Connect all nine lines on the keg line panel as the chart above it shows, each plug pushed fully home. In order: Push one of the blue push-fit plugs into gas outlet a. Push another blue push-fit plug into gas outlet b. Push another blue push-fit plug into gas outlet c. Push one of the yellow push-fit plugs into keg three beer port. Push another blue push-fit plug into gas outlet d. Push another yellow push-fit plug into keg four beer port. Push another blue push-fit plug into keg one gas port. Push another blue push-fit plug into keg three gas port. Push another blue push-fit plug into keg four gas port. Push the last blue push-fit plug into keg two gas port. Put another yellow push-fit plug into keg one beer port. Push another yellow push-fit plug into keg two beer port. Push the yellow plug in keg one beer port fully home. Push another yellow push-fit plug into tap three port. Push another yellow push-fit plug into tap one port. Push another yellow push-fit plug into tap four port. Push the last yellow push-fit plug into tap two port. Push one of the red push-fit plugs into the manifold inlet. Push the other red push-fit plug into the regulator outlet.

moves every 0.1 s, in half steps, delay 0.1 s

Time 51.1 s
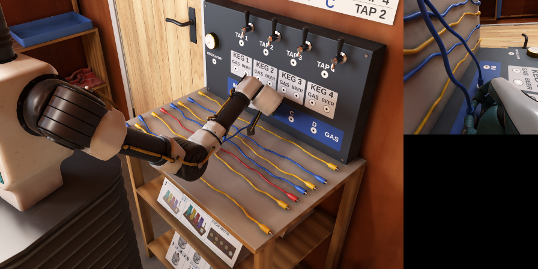C536 R554678526556567549434500575002t519534607i518558609m507545563r490543556l478542551e486652434

hold
hold
hold
hold
hold
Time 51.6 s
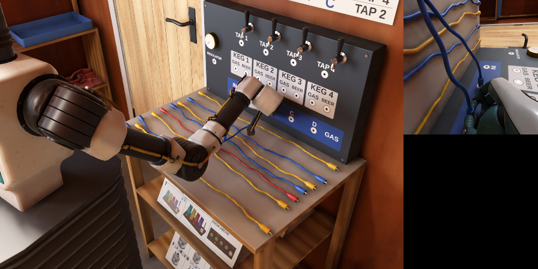C536 R554678526556567549434500575002t519534607i518557609m507545563r490543556l478542551e486652434

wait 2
R502494501500496500500
R505494503500490500500
R507492504507490504500
R508494506516492510500
R508494506519494515500
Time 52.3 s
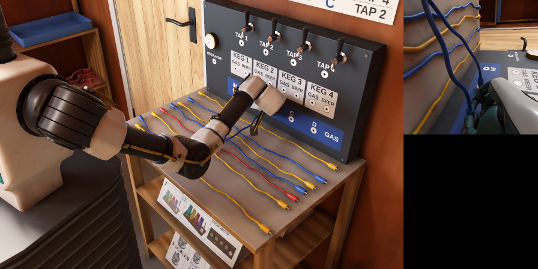C536 R554678526552567554430496572002t519534607i518557608m507545563r490543556l478542551e489650433

R508492506519496513500
R508492506507496504500
R507494508493496492500
R507494510483496484500
R510494512482496482500
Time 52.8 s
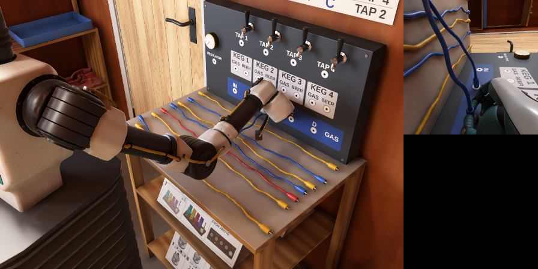C536 R554678527547566559428490568002t520534607i519557608m507545563r490543556l478542551e491648433

R512494513488496487500
R513494515t501525482
R512494513
hold
hold
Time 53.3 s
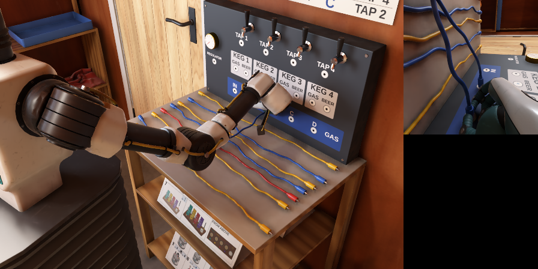C536 R556678528550567555426500567002t522534606i518557608m507545563r490543556l478542551e491646436

R501496502500506500500
R495496497500512500500
R493496496
R492496494
R492496494500502500500
